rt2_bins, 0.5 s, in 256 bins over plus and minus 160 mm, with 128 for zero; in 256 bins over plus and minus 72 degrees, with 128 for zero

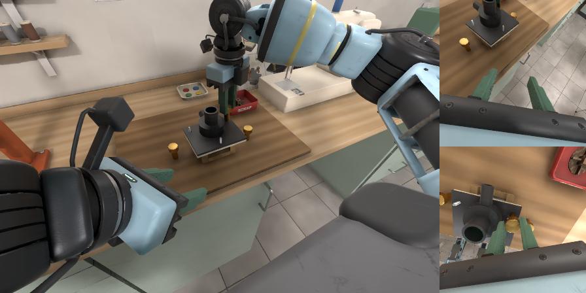R 564 -268 1026, 0 0 -100, 42 -91 0, 25. L 360 -67 1062, 36 -64 -68, -88 -48 -1, 56. Base. Head -29 45. Camera 187 -39 1309, 63 -34 -70, -48 -88 0

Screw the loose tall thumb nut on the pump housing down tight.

0 128 128 128 128 129 22 209 128 128 128 128 128 128 125 128 128 128 128 128
